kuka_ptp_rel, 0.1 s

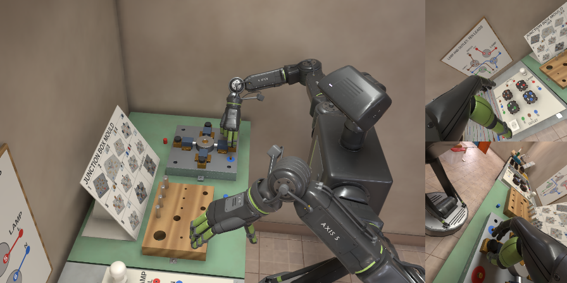R joints 89 88 -102 98 -53 70 94, 351 -398 94, 0 1 -100, 10 100 1, 36, tips 15 22 125, 24 73 126, 6 72 126, -10 41 63, -22 39 57. L joints 13 114 30 103 112 -88 24, 351 388 471, 0 0 -100, -100 0 0, 96, tips 15 12 123, 21 -106 124, 4 -106 125, -13 -107 122, -28 -104 102. Torso joints 423. Base. Camera 350 936 1173, 5 -77 -63, -100 -9 3

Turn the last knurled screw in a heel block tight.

R: PTP_REL {A1 -0.69, A2 -3.56, A3 0.69, A4 -2.59, A5 -0.68, A6 6.11, A7 -8.18}
R: GRIP(35.4)
R: SET_ring({ring_x 0.0, ring_y -0.2, ring_z 1.2})
R: SET_little({little_x 0.4, little_y -0.6, little_z 0.9})
L: PTP_REL {A1 0.00, A2 0.06, A3 0.03, A4 -0.04, A5 0.05, A6 -0.02, A7 -0.01}
